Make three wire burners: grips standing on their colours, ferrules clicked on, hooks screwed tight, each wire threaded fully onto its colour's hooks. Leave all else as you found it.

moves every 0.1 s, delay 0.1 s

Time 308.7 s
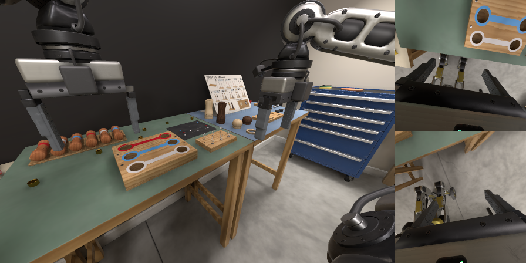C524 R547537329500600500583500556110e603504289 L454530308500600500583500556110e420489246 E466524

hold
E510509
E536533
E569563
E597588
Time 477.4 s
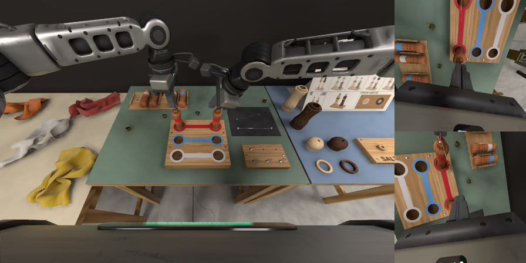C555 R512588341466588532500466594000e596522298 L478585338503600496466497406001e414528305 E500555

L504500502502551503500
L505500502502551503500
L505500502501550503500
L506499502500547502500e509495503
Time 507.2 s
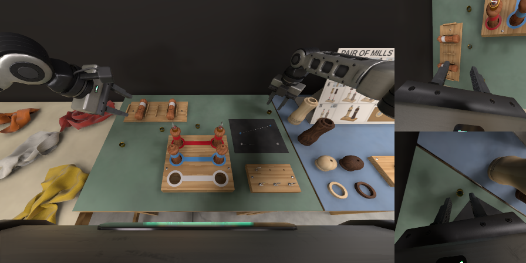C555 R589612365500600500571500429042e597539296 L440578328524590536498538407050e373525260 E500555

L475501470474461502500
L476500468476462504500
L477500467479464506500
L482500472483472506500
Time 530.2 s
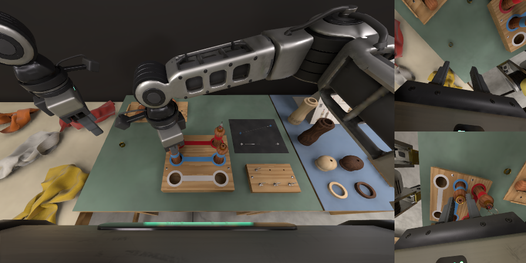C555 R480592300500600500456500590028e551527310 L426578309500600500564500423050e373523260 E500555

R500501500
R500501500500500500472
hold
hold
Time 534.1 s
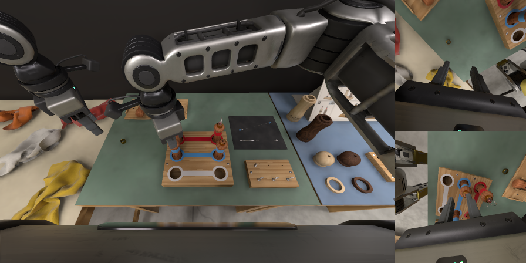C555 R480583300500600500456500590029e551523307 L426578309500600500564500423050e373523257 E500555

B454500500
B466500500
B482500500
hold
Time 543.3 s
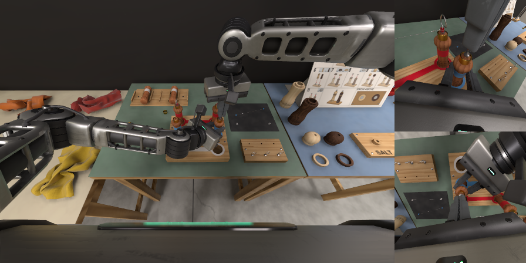C555 R519585327504600500402503482002e585523304 L521603329562547563571500430027e416563297 E500555

hold
R500504500501525500500
R500504500501550500500e500499500
R500504500500561500500e500499500
R500504500500562500500e500499500
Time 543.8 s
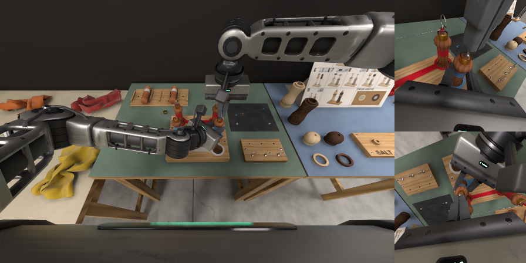C555 R519585326503600499402504517002e585523304 L521603329562547563571500430027e416563297 E500555

R500504500500562500500e500501500
R500504500500561499500e500500500
R500504500500561499500e502499499
R500504500500562499500e502499499
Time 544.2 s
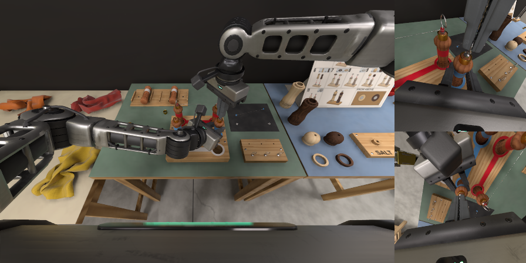C555 R519585326501600496462504592002e586522303 L521603329562547563571500430027e416563297 E500555

R501504500500562499500e502500499
R501504500500561499500e502499499
R501504500499561499500e501496499
R501504499499562499500
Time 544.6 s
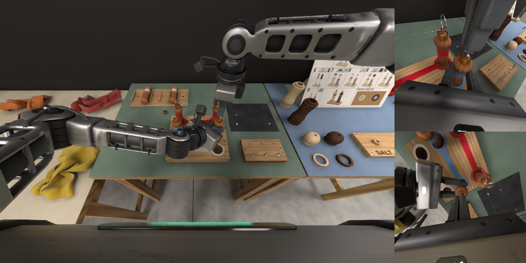C555 R518585327497600497548504588002e587521302 L521603329562547563571500430027e416563297 E500555

R501504499499562499500
R501503499499557500525
R501502499499537500500
R500501499499510499500 L502500500
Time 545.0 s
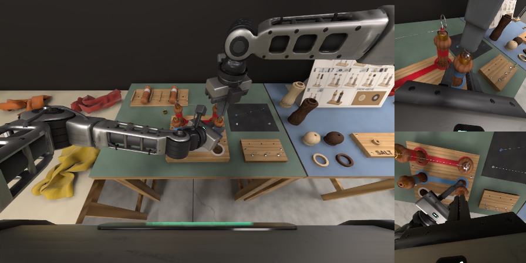C555 R519585326496600500597504523022e588521302 L521603329562547563571500430027e416563297 E500555

R500498500499478499500e497496501
R500498500500453499500
R501500500501441499500
R501501499501439499500
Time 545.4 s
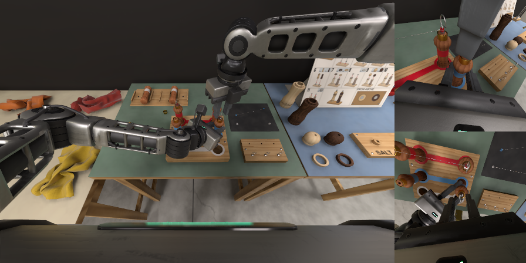C555 R518585326497600498580503559027e587521302 L521603329562547563571500429027e416563297 E500555

R501500500502439499500e498500501
R501500500502439499500
R500500501502439500500
R500500500501439500500e500501500
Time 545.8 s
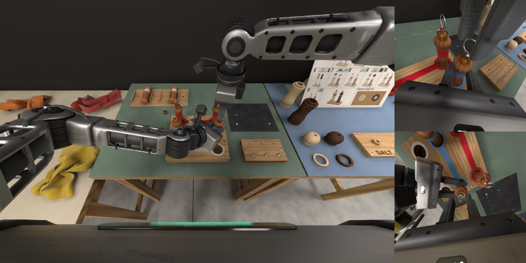C555 R519585326500600500503500600027e587522303 L521603329562547563571500429027e416563297 E500555

R500500500502439500500
R500500500502439501500
R500500501501440501500
R500500501501440501500e502500499
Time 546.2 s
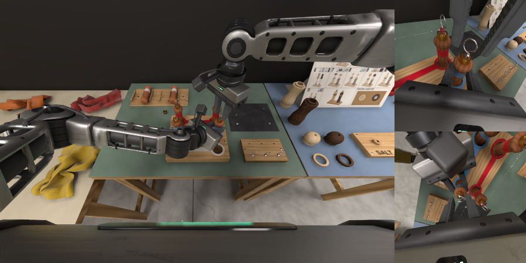C555 R519585326498600501424498565027e588523302 L521603329562547563571501429027e416563297 E500555

R500501500501439501500
R500500499500443502474
R500500499500464501500
R500500500500486501500
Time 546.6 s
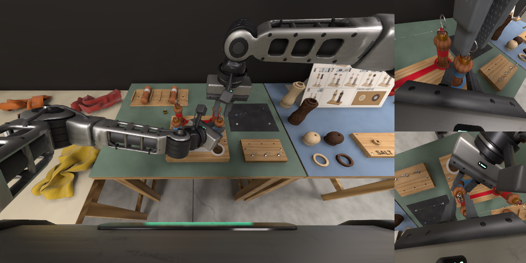C555 R519585326496600499401496488002e588524302 L521603329562547563571500429027e416563297 E500555

hold
R500500501500505500500
R500501501500526500500
R500503501500548500500e499496500
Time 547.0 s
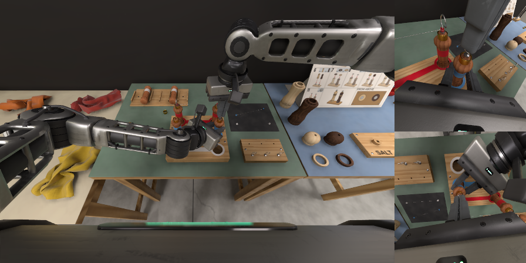C555 R519585326496600499401496489002e588525302 L521603329562547563571500430027e416563297 E500555

R500503501500558500500
R500503501500560500500
R501503501500561500500
R501503501500561500500e497496501
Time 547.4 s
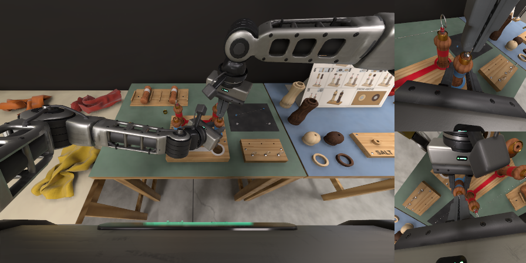C555 R518585327496600503426496567002e588523302 L521603329562547563571500429027e416563297 E500555

R502503500500561499500
R502503500499561499500
R502503500499561500500
R502503499500561500500e495497502
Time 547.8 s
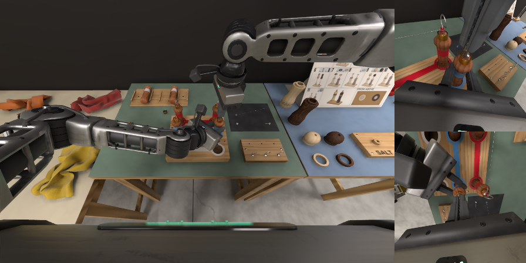C555 R519585327499600504506496600002e587522303 L521603329562547563571500429027e416563297 E500555

R502503499500561499500
R502503498499561499500
R501503498499561500500e495499502
R501503498499557500525
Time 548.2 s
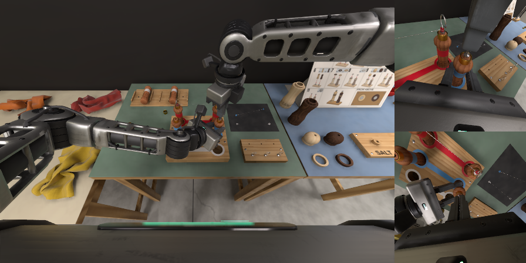C555 R519585327502600503575496566002e586521303 L521603329562547563571500429027e416563297 E500555

R501501498499537500500
hold
R500498500
R500499500
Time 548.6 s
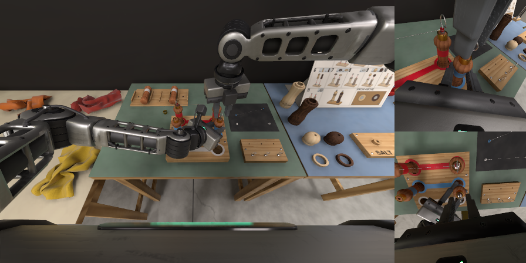C555 R519585327503600501598497517027e585521303 L521603329562547563571500429027e416563297 E500555

hold
hold
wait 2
R500500500500475500500
R500500500499450501500e502500499
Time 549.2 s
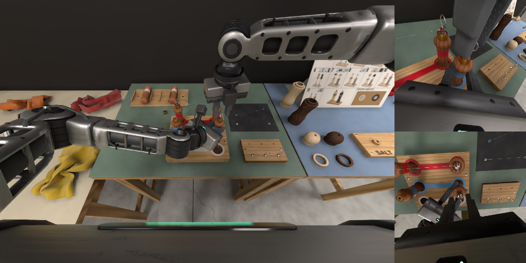C555 R519585327503600501598496521027e585521303 L521603329562547563571501429027e416563297 E500555

R500500500499440501500
R500500500499440501500
R500500500499439501500
R500500500499439501500e502501499
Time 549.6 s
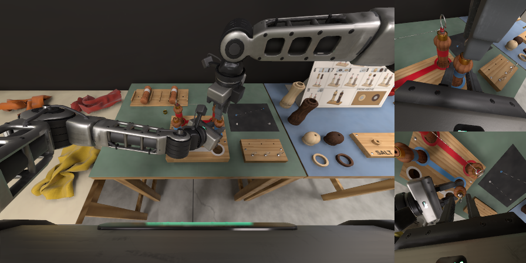C555 R519585327501600502556498583027e586522303 L521603329562547563571501429027e416563297 E500555

R500500500499439500500
R500500500499440499500
R500500500499439499500
R501500500499439499500e498500501
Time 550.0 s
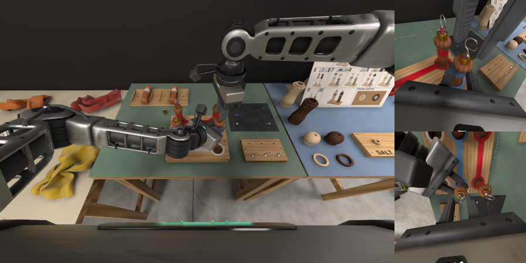C555 R519585327500600500460500592027e587523303 L521603329562547563571501429027e416563297 E500555

R501500500499439499500
R500500500499439499500
R500501500499439499500e498500501
R501500500500443499474
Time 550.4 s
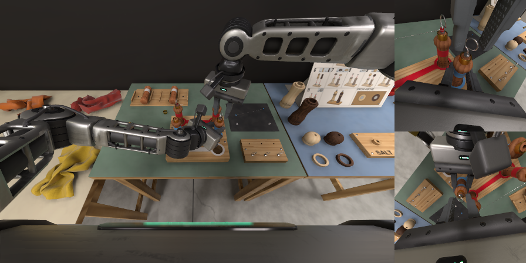C555 R519585326502600499403503525027e586524303 L521603329562547563571501429027e416563297 E500555

R501500500501464499500
hold
R499500500500498500500
R499500500500504500500
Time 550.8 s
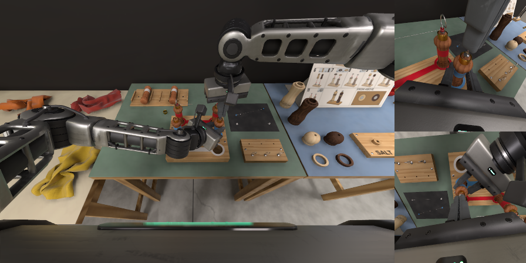C555 R519585327504600501402504483002e585524303 L521603329562547563571500430027e416563297 E500555

R500502500500525501500
R500503500500548501500e500500500
R500503500499559500500
R500503500499561500500
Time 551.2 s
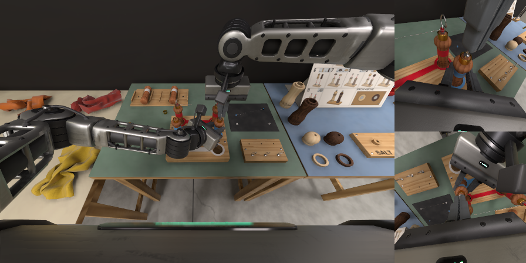C555 R519585326503600500402503517002e585524304 L521603329562547563571500430027e416563297 E500555

R500503500500562500500e502499499
R500503499500562500500
R500503500500562500500
R500503500499562500500e502499499
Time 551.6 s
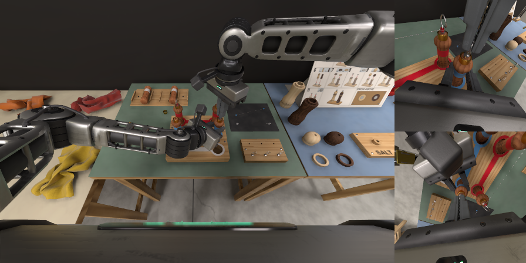C555 R519585326501600497462503592002e586523303 L521603329562547563571500429027e416563297 E500555

R500503500499562500500
R500503500500562500500
R501503499500561500500e504499498
R501503500499561500500
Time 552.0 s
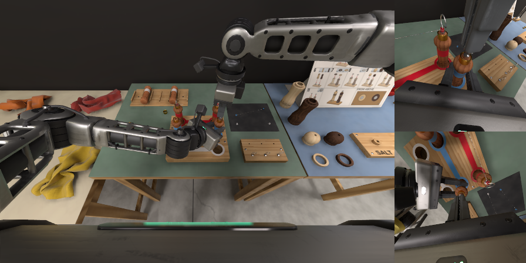C555 R518585326498600497548503587002e587522303 L521603329562547563571501429027e416563297 E500555

R501503500499562500500e501497499
R500503500499558500525
R501502499499537500500
R501501499499510500500
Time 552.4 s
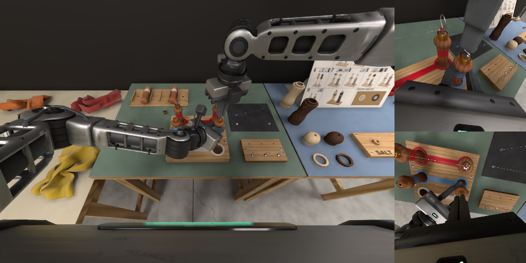C555 R518585327496600500595504530002e588521302 L521603329562547563571501429027e416563297 E500555

R501499500500478499500
R500499500501453499500e498499501
R500500500501442499500
R501500500501440499500
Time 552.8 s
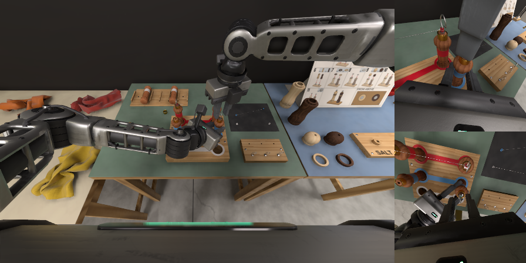C555 R518585326497600499580503560027e587522302 L521603329562547563571500429027e416563297 E500555

R501500500502439499500e498501501
R501500500502439499500
R500499500502439500500
R500500500502439500500e500501500
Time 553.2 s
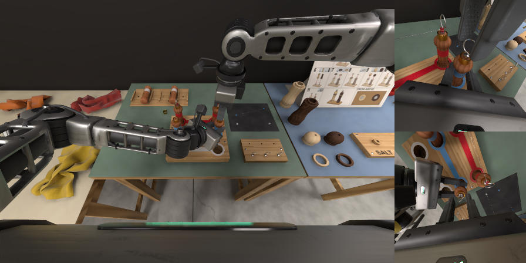C555 R519585326500600499515501599027e587522303 L521603329562547563571501429027e416563297 E500555

R501500501502439500500
R500500501501439500500
R500500500501439501500e502501499
R500501500501439502500
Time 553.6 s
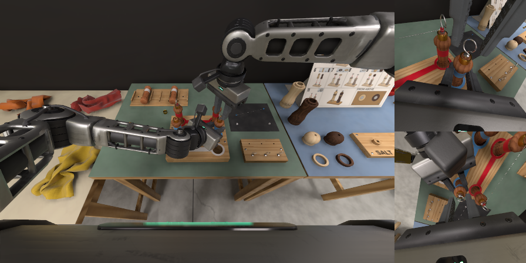C555 R519585327499600501424499565027e587523302 L521603329562547563571501429027e416563297 E500555

R500500500501439502500
R500500500500444501474
R500500500500464501500
hold
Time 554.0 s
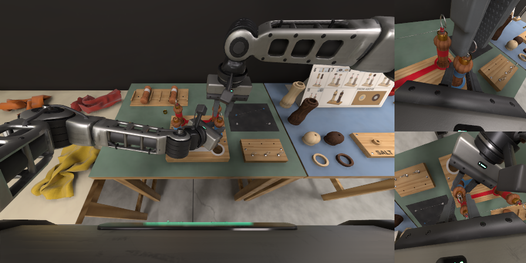C555 R519585327496600499401496488002e588525302 L521603329562547563571501429027e416563297 E500555

R500500499500498500500
hold
hold
R500502500500525500500e500497500
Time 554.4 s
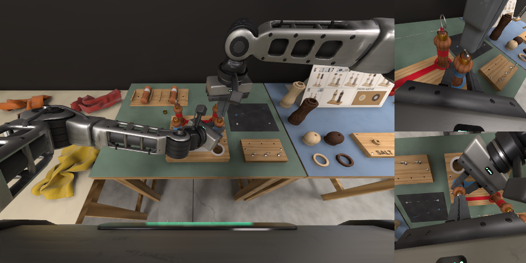C555 R519585326496600499402496483002e588525302 L521603329562547563571501429027e416563297 E500555

R500503500500550500500
R500503500500560500500e500498500
R501503501499561500500
R501503501499561500500e497496501
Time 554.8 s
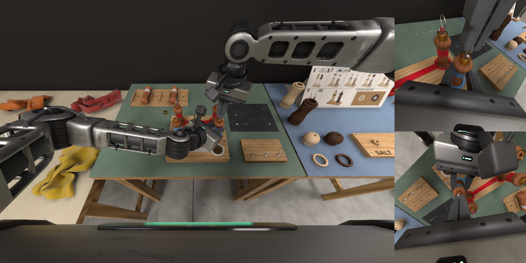C555 R518585327496600502419496558002e589525302 L521603329562547563571501429027e416563297 E500555

R501503500499562500500
R501503500500562500500
R501503500500561500500
R501503499499561500500e495497502
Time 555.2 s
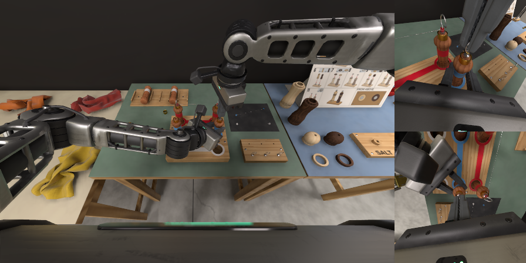C555 R519585327499600504484495599002e588523302 L521603329562547563571500429027e416563297 E500555

R501503499499562500500
R501503499499562500500
R501503499499561500500e496500502
R501503499499561500500
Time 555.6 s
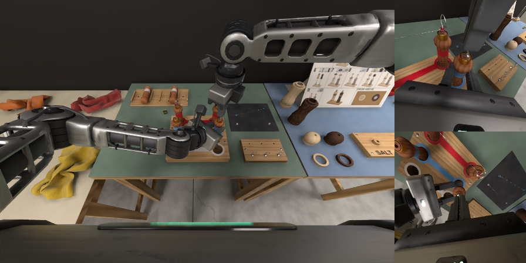C555 R519585327502600503575496567002e586522303 L521603329562547563571500429027e416563297 E500555

R501503499499558500525e497497501
R500502499499537500500
R500500499499510500500
R500498500500478501500
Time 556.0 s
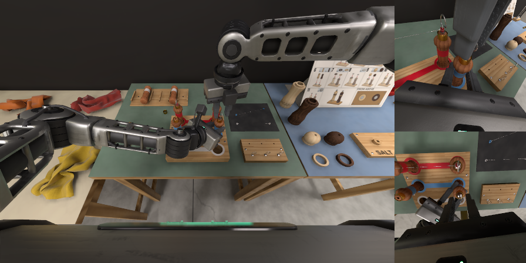C555 R519585326504600501598496520027e585521303 L521603329562547563571500429027e416563297 E500555

R501499501500453501500
R500500500499441501500
R500500500499439501500e502500499
R500500500499439501500
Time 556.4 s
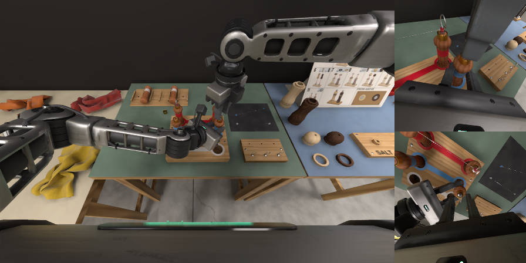C555 R519585327501600501556498583027e587522303 L521603329562547563571500429027e416563297 E500555

R500500500499439500500
R500500500499439500500
R500500500499439500500e498502501
R501500500499439500500
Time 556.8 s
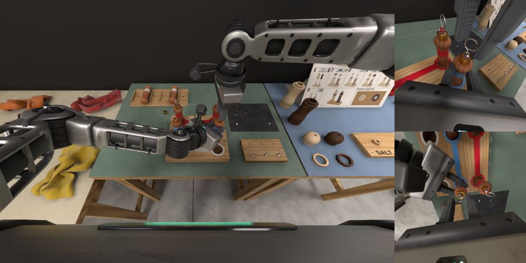C555 R519585326500600500481500598027e587524303 L521603329562547563571501429027e416563297 E500555

R500500500499439499500
R501501500499440499500e498501501
R501500500499439499500
R501500500500439498500
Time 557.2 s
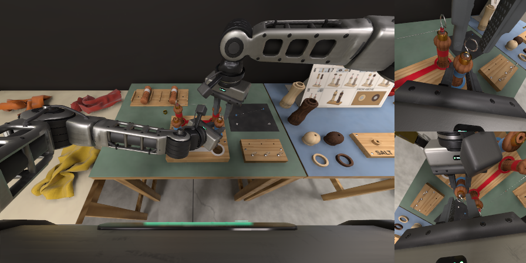C555 R519585326502600499407502536027e586524303 L521603329562547563571501429027e416563297 E500555

R500500500501443498474e498499501
R500500500500464499500
R500500500500487500500
hold
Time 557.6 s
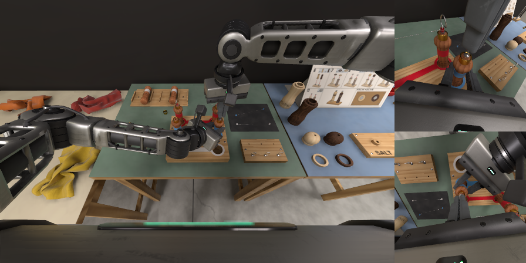C555 R519585327504600501402504483002e586525304 L521603329562547563571500430027e416563297 E500555

R500501500500504501500
R500502500500525500500
R500503500499548500500e497499501
R500503500499559500500
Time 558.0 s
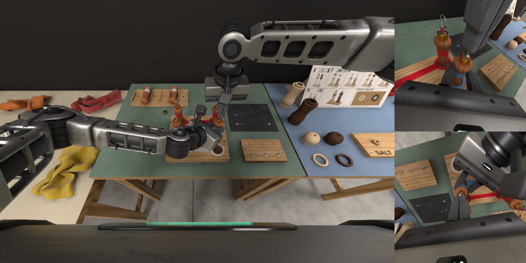C555 R519585327504600499402504517002e585524304 L521603329562547563571500430027e416563297 E500555

R500503500500561500500
R500503499500562500500
R500503499500562500500e502498499
R500503500500562500500
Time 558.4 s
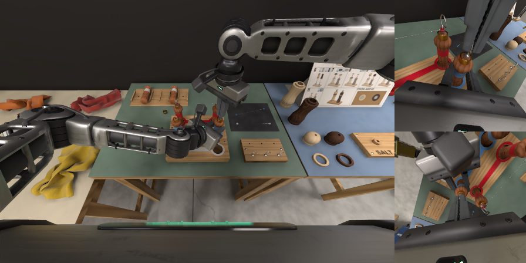C555 R519585326502600497452503588002e586524303 L521603329562547563571500430027e416563297 E500555

R500503500500562500500
R501503500499562500500
R501503500499561500500e504498498
R501503500499561500500
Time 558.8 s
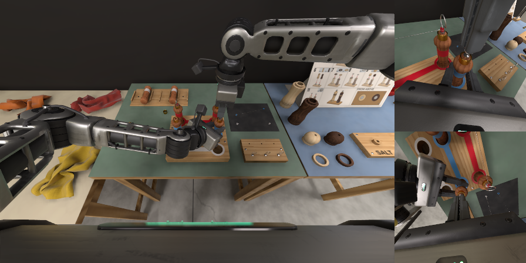C555 R518585326498600497538504592002e587523303 L521603329562547563571501429027e416563297 E500555

R501503499500562500500
R501503499500562500500e501497499
R500503500499557500525
R500502499499537500500
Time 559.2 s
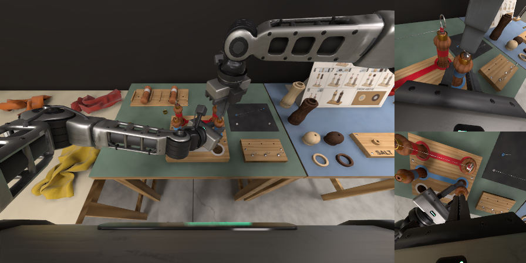C555 R518585327496600500592504539002e588523302 L521603329562547563571501429027e416563297 E500555

R501501499
R501498500
hold
hold
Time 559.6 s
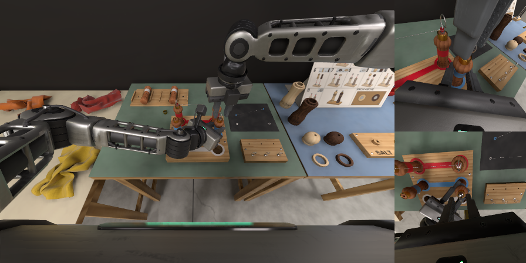C555 R518585326496600500598504518027e588522302 L521603329562547563571501429027e416563297 E500555

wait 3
R500500500500475499500
R501500500500451499500e496502502
R501501500501440499500
R501500500501439499500e498499501
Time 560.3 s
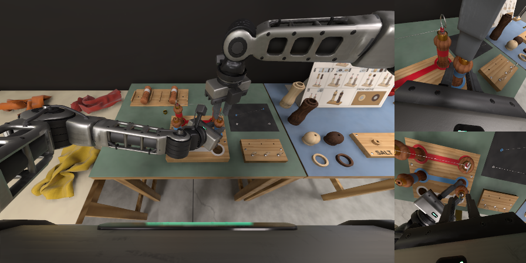C555 R518585326497600498586503550027e587523302 L521603329562547563571501429027e416563297 E500555

R501500500502439499500
R501500501502439499500
R500500500502439500500
R500500500501440500500e500500500
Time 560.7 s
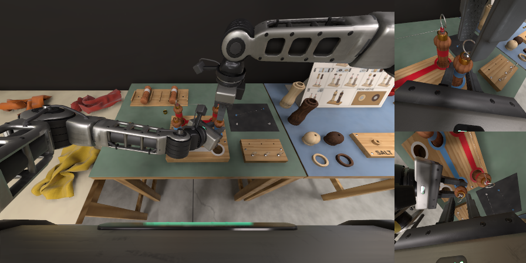C555 R519585327500600500503500600027e587524303 L521603329562547563571501429027e416563297 E500555

R500501500501440500500
R500500501502439501500
R500500500501439501500e505502498
R500500500501439501500
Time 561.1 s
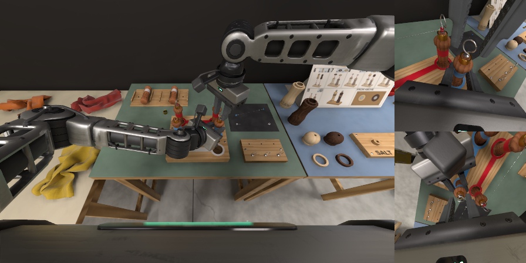C555 R519585327498600501424498565027e588524302 L521603329562547563571501429027e416563297 E500555

R500500500501439502500
R500500500501443502474e502502499
R500500500500464501500
R500500500500487500500
